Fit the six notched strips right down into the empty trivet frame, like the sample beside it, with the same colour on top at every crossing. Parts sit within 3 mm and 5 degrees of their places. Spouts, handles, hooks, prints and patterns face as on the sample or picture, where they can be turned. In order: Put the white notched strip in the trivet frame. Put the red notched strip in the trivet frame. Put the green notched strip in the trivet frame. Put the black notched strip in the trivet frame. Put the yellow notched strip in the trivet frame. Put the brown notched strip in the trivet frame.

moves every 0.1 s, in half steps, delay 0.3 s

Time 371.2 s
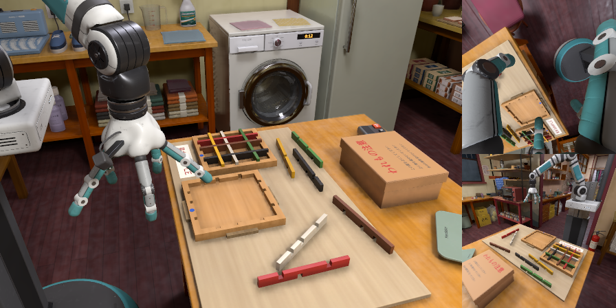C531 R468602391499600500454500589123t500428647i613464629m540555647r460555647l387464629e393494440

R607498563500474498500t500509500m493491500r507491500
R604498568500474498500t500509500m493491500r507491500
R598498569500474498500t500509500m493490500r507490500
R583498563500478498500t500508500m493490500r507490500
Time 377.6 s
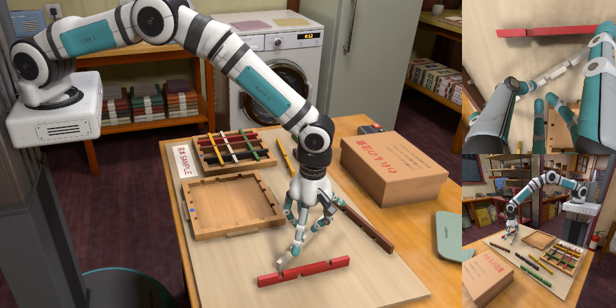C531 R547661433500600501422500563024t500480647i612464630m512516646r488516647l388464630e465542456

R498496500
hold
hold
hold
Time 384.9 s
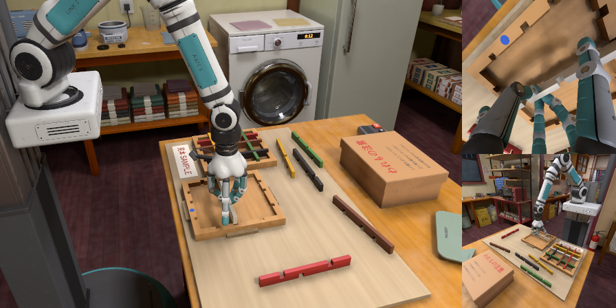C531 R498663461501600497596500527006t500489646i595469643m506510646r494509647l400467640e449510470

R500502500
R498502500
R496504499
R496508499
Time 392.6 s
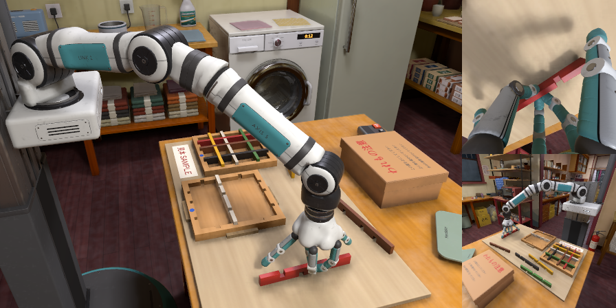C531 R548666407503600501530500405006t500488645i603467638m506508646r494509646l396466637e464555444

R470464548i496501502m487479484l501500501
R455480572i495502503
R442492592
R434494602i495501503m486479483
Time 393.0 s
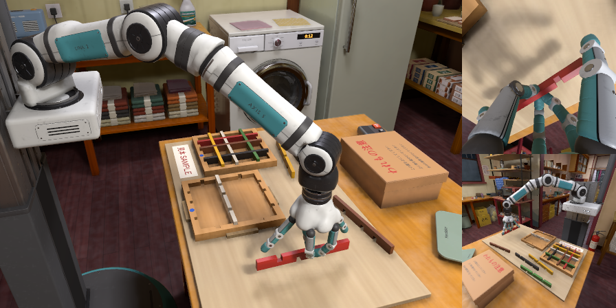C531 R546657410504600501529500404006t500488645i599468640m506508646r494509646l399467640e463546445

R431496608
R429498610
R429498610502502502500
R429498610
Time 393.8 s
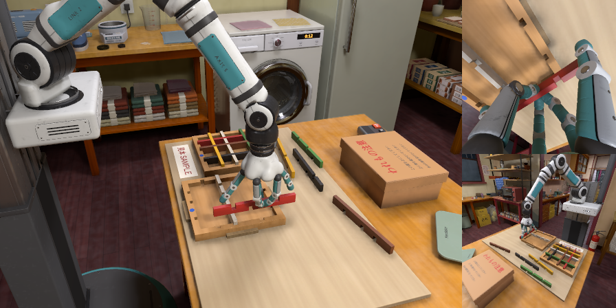C531 R519656453503600501528500404006t500488646i592470645m506508646r494509646l402468641e453516465

R448498578502502500500
R457498564
R467500549
R478500533m487479483r512481484
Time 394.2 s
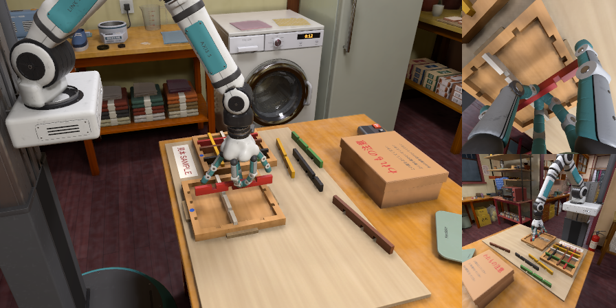C531 R505656475503600501528500404006t500488646i591470645m506508646r494509646l402468641e448508476

R486502520
R492506509
R495510503
R498510500
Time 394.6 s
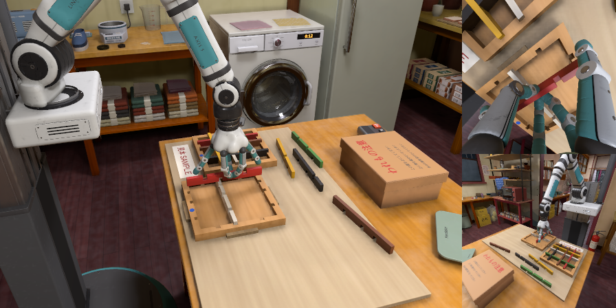C531 R499656484503600501527500404006t500488646i591470645m506508646r494508646l402468641e446505482

R500508498
R498504498
hold
hold
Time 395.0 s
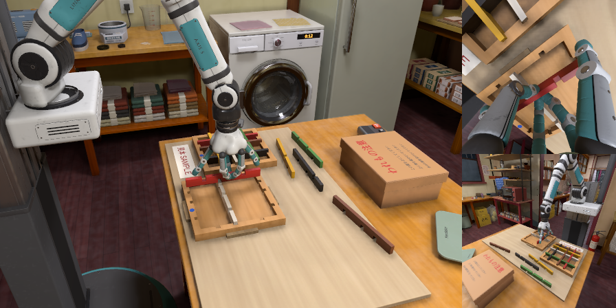C531 R499658485503600501527500404006t500488646i591470645m506508646r494508646l402468641e447506483

Rm488478482
hold
hold
hold
hold
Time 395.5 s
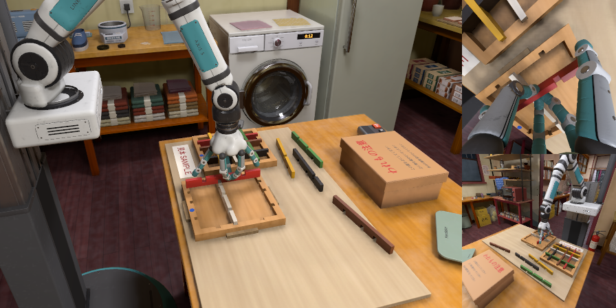C531 R498659485503600501527501404006t500488646i591470645m506508646r494508646l402468641e447507482

R500500498
R501500496
R499500496
hold
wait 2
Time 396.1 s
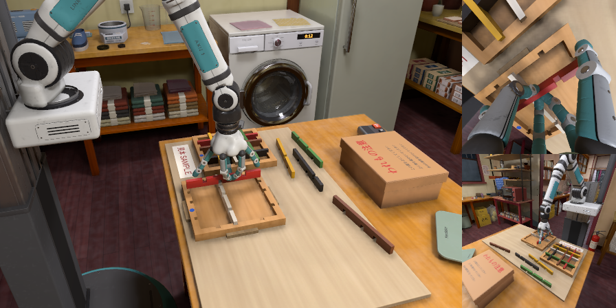C531 R499659485503600501527501404006t500488646i591470645m506508646r494508646l402468641e447507482

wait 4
R502500500498504498500
R502504502
R500506502
R498508500
R498508498
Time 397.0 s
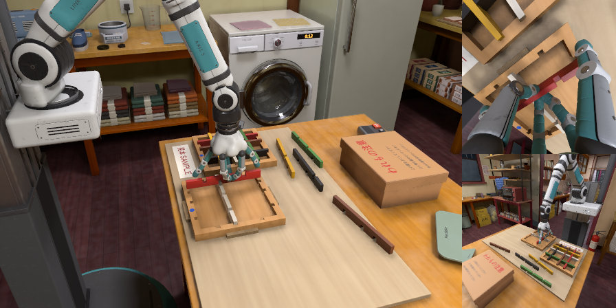C531 R499659485503600501526500404006t500488646i591470645m506508646r494508646l402468641e447507482

R498508500
R498506500
R498504498t500525481m489478483r511481485
R499502496
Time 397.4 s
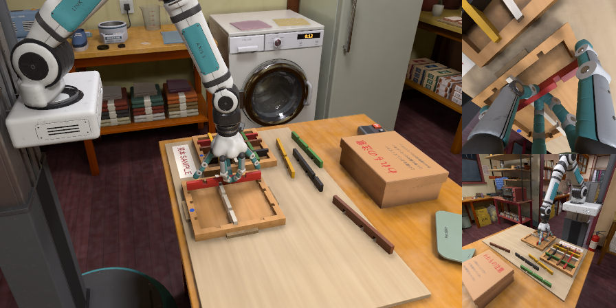C531 R499661485504600501526500403006t500488646i591470645m506508646r494508646l402468641e449509483

R498502498
R498504500
R498504500
R498506500
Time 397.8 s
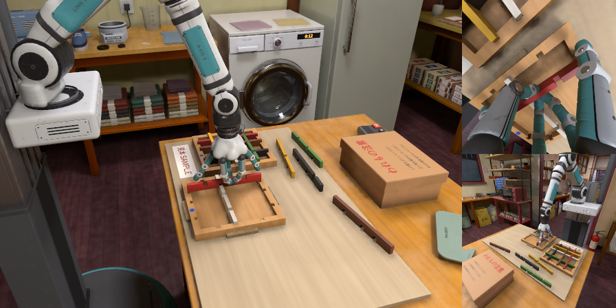C531 R499662485504600501526500403006t500488646i591470645m506508646r494508646l402468641e449509483

R498508498
R498510498
R498510500
R498510500
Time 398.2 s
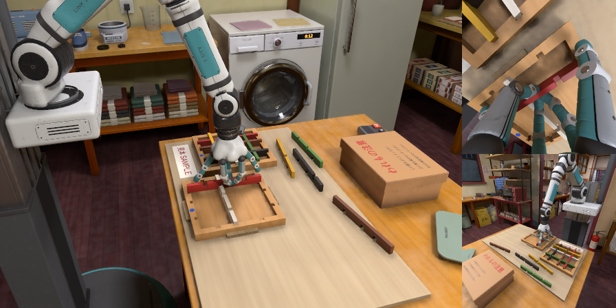C531 R499664485504600501526500403006t500488646i591470645m506508646r494508646l402468641e450510483

R498510500
R498498500
hold
hold
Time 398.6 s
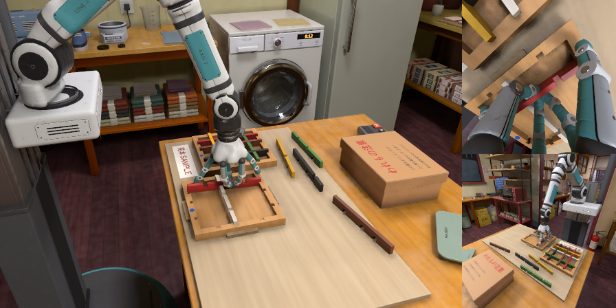C531 R499665485504600501526500403005t500488645i591470645m506508646r494508645l402468641e451512483

hold
Rm489477482
hold
hold
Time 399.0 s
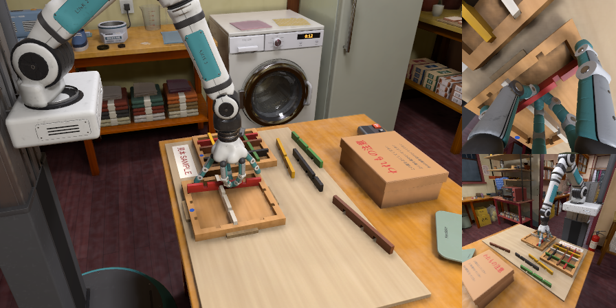C531 R499665485504600500526500403006t500488645i591470645m506508646r494508645l402468641e451511483

R498498498
R496496497
R496494497
R496496497
R496500497
R498506500
R498506500r510481486
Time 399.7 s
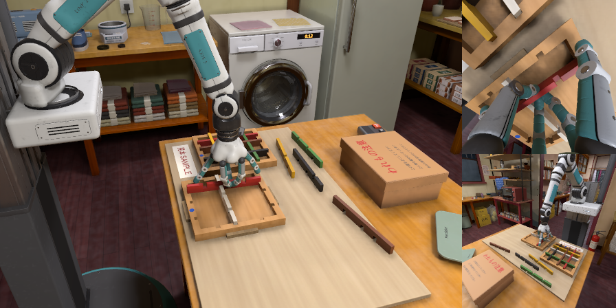C531 R499665485504600501526500403006t500488645i591470645m506508646r494508645l402468641e451511483

R498506500
R498506500
R498504500
hold
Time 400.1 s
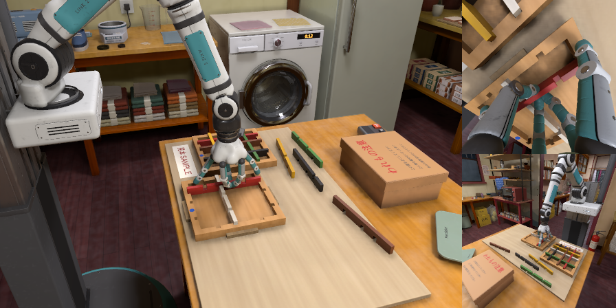C531 R499666485504600501526500403006t500488645i591470645m506508646r494508646l402468641e452512483

R498500500
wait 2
R498498498t500515491m494486491r506489493l499500500
Rt500501499m499499499r501499499
R498498500t500499500m500501500r500501500
Rr500501500
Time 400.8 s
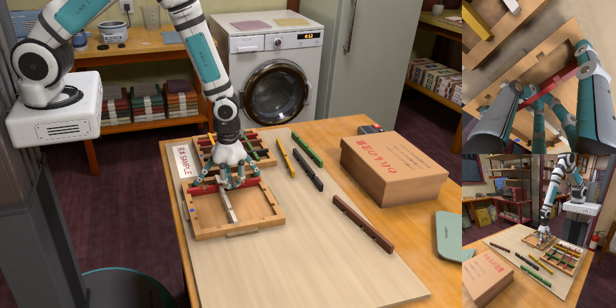C531 R499667485504600501526500403006t500488645i591470645m506508646r494508646l402468641e452512483

Rt500500499m500500499r499500499l501500501
Rt500500499m501500499r499500499
Rt500496499m503503499r498502499l501500501
Rr498503500
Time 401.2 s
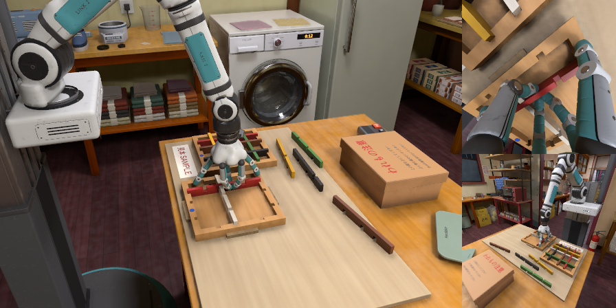C531 R499667485504600501526500403010t500485646i591470645m507510647r493510646l401468641e452512483

Rt500497500r498503500
Rt500500501i501500499l499500499
R500496498i510497494m501502501r498502501l493498495
R500492498t500500501i516495490m501502501l494498496
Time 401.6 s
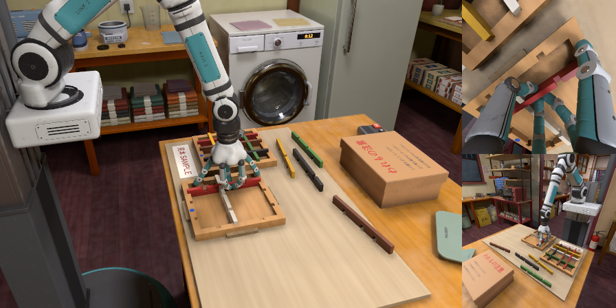C531 R499667485504600501526500403016t500482645i591470645m509512645r491512646l402468641e452512483

R500484500500498500500t500498501i516495489m502503501r498503501l488496491
R505470507500494500500l493498494
R515460517500488500500i507498493m501502500l495498496
R533462534500476498500t500499500i505499495l494498494
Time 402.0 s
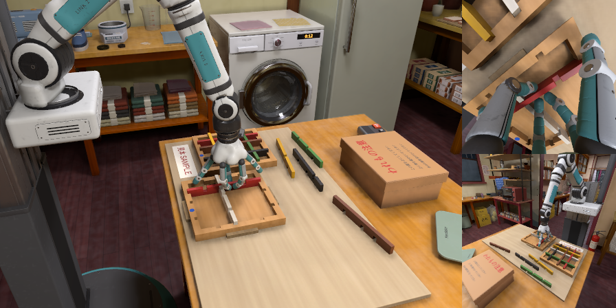C531 R499665485504600501526500403020t500482646i604466636m511514646r489515646l397466638e451511483

R552474549502462498500i504499496
R570488567502450498500
R580496578500442498500l498499498
R583498583501438496500l498499498
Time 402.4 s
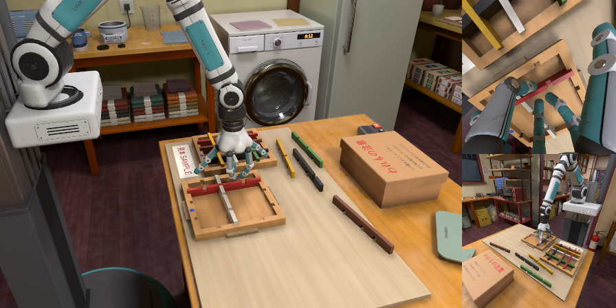C531 R504658490504600501539499408024t500480647i611464631m512516646r488516647l390464632e449509485

R585498583501438496500
R585498583499438496500l496499496
R585498583499438496500
R585498583499438494500
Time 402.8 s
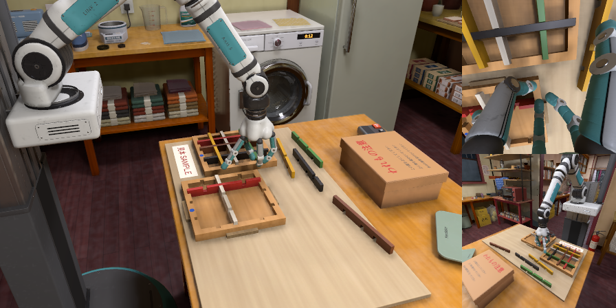C531 R524658510505600504578499437024t500480647i612464629m512516646r488516647l392464633e455518494

R586498581499438494500
R584498581499440494500
R582498579499442494500
R571498569499448494500
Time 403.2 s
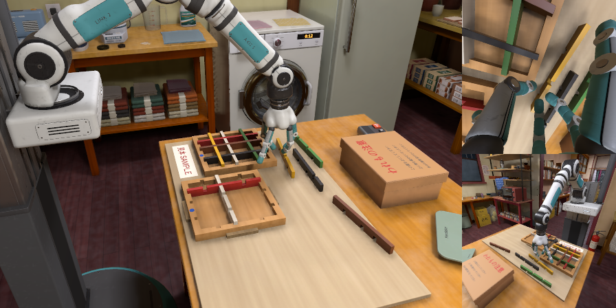C531 R541658526506600504596496473024t500480647i612464629m512516646r488516647l392465633e460528501

R559498557499456494500
R548498543499466494500
R533504530499476494500
R519514517499486496500
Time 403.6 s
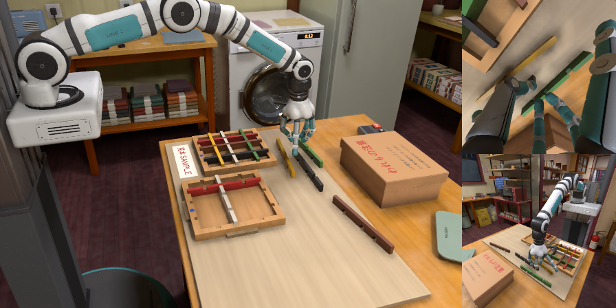C531 R559658544507600505598492518024t500480647i612464629m512516646r488516647l392465633e467552509

R509522508
R502522500
R498514498
hold
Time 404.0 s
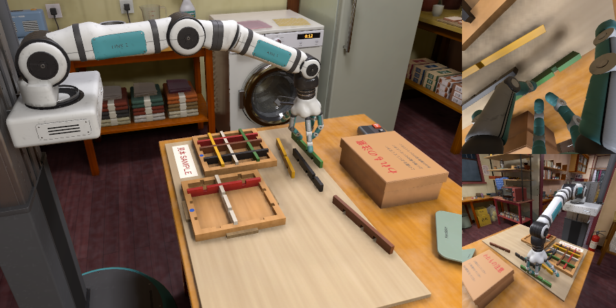C531 R564660548508600505595491530024t500480647i612464629m512516646r488516647l392465633e468563511

R497500495
hold
hold
hold
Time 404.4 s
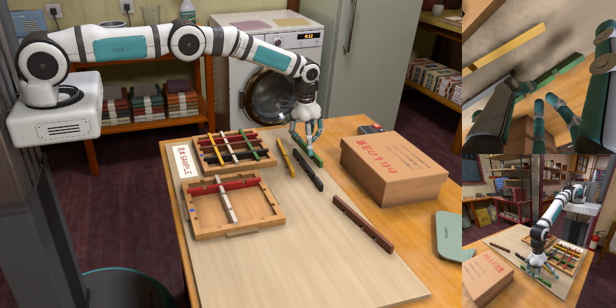C531 R564663549509599505595490530024t500480647i612464629m512516646r488516647l392465633e468567512

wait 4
R494502497
R494510497502498500500
R494516497
R497520495t500502500m499499500r501498500
R498516498500500500500t500505500m497496500r503496500
R498508498r503495500
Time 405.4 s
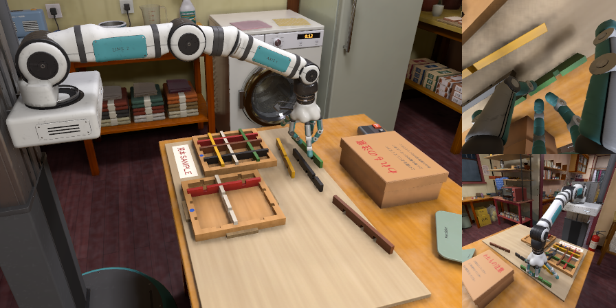C531 R563665548509599505595490530024t500480647i612464629m512516646r488516647l392465633e468567511

R496502497t500505500m497496500r503495500
Rt500505500m497496500r503495500
Rt500505500m497496500r504495500
Rt500501500m497496500r501498499
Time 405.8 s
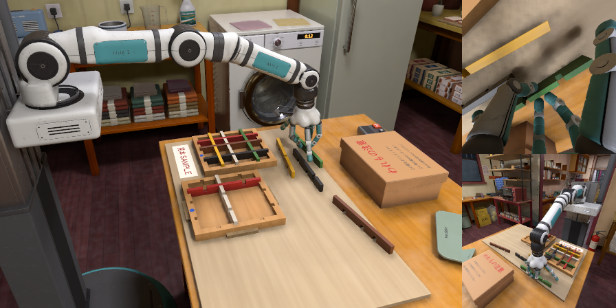C531 R563668548508600505595490531017t500484647i612464629m510514647r490514647l392465633e468571511

R498498498t500506496m497496497r504495496
Rt500516489i498501502m492488491r509487490l498500498
Rt500526481i495501504m487482484r514481484l501500501
Rt500527480i494502505m486481483r515479482l504501503
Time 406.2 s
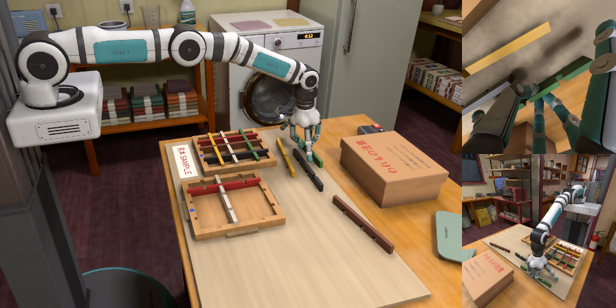C531 R563668548508599506595490531011t500487648i612464629m508511648r492511648l392465633e468571511

Ri494502505m487481484r514479483l505501504
R496490497i494502505l505502504
R496482497i494502504l505502504
R497464495i494502504r513480483l503501502
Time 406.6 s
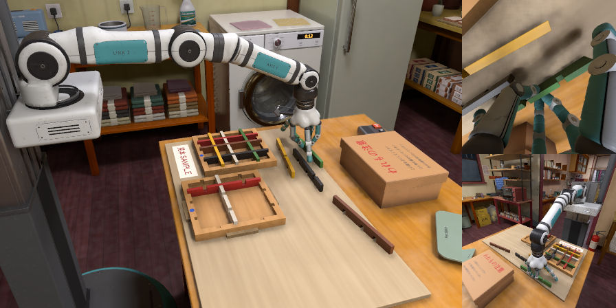C531 R563669548508599506595490531006t500489646i608465633m506509646r494509646l395466636e468571511

R495450493500504500500i494502504
R491444484500516500500i494502504m488481484l501500501
R480454472500530502500
R469472454498552502500i494502503
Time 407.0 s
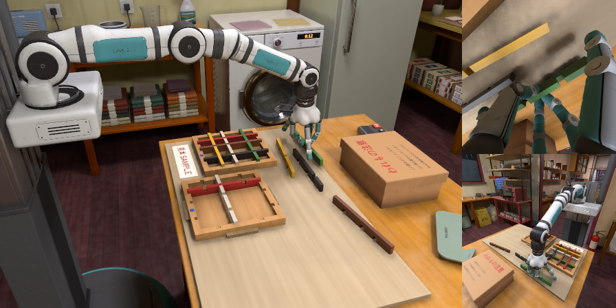C531 R563665548508600505595490531006t500489646i602467638m506509646r494509646l399467639e468567511

R460488438498570502500i494502503r512479484
R452494425500586502500
R447496418500594502500
R445498416499598504500i497501502
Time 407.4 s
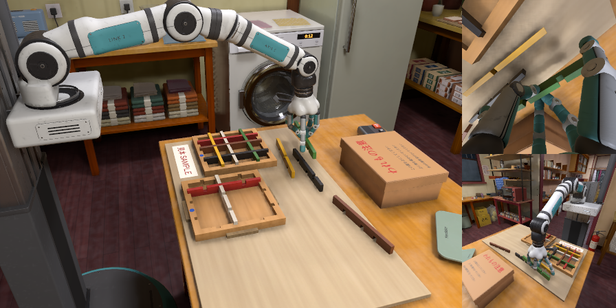C531 R559656541509600502600491501006t500489646i595469642m506509645r494509646l401468640e466547508

R445498416501598504500
R445498416502598502500
R445498416502598502500
R445498416502598502500
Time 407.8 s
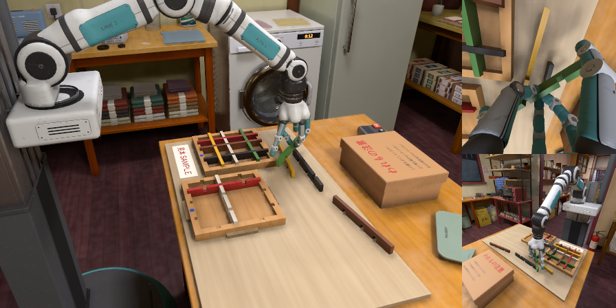C531 R549656526507600497583492444006t500489646i591471644m506509645r494509646l401467640e463536504

R446496414502598500500
R445498416502598500500
R445498416502598500500m489481485r512479484
R447498416502596498500
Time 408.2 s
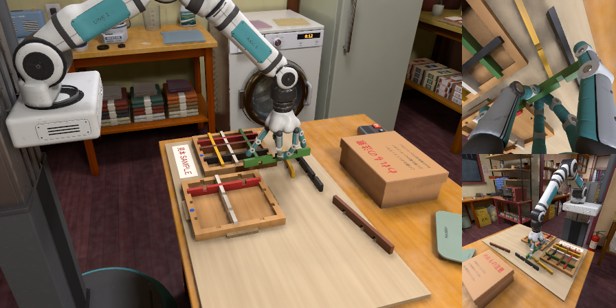C531 R538656508503600495524495403006t500489646i589471645m506509645r494509646l401467640e460526496

R449498418502594498500
R450498425500588498500
R454498433500580498500
R463498445500566498500
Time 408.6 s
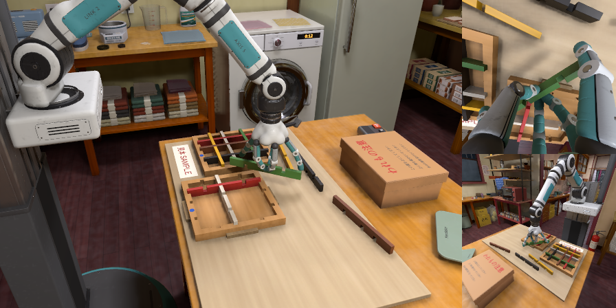C531 R525656488500600497446497416006t500489646i589471645m506509645r494509646l401467640e456517484

R471498455500552498500
R479498468500538498500
R485500479500524498500m490480485r511478484
R490504488500512500500
